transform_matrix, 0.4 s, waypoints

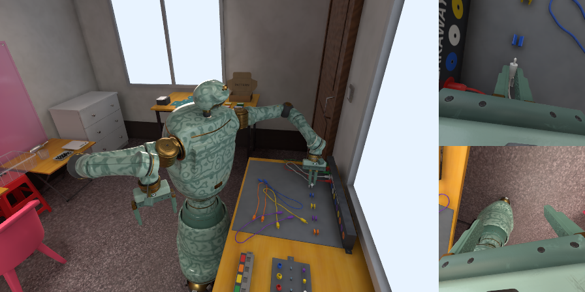R 298 -427 259, 0 1 -100, -36 -93 -1, 110. L 506 359 45, 18 -31 -93, -86 -50 1, 12. Base. Camera 903 -694 860, -63 61 -48, 71 70 -5
right matrix: 0.933 -0.359 -0.004 0.298 -0.359 -0.933 0.008 -0.427 -0.007 -0.006 -1.000 0.259; gripper: 0.110
left matrix: 0.471 -0.864 0.175 0.506 -0.806 -0.503 -0.314 0.359 0.359 0.007 -0.933 0.045; gripper: 0.012
base: 0.000 0.000 0.000

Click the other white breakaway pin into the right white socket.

left matrix: 0.473 -0.863 0.176 0.508 -0.805 -0.505 -0.312 0.356 0.358 0.006 -0.934 0.021; gripper: 0.000
